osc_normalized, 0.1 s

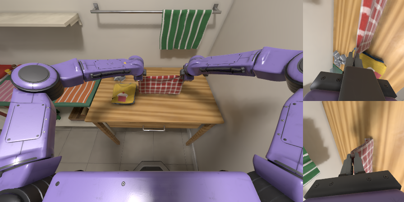R 670 -216 1009, 57 0 -82, -82 0 -57, 11. L 670 77 1007, 57 0 -82, -82 0 -57, 8. Base. Head 0 54. Camera 122 0 1492, 58 0 -81, 0 -100 0

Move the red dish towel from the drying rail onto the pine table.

[-0.052, 0.000, -0.046, 0.000, 0.011, 0.000, 0.89, -0.052, 0.001, -0.042, 0.000, 0.011, 0.000, 0.86, 0.000, 0.000, 0.000, 0.000, 0.000]
